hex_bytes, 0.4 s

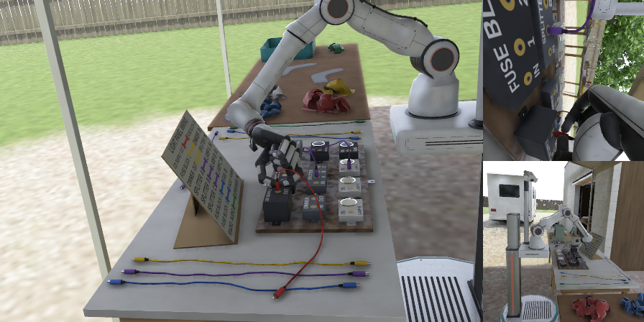R 35 594 1318, -22 54 -81, 97 0 -26, 0, tips 24 52 154, 25 82 157, 10 64 89, -14 61 79, -32 59 71. Base. Camera 687, -4 36 93, 99 11 0

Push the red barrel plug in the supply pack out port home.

800800800800800800F827FF7D78007FF8198007F97D889280B7D386580A7D7864800800800
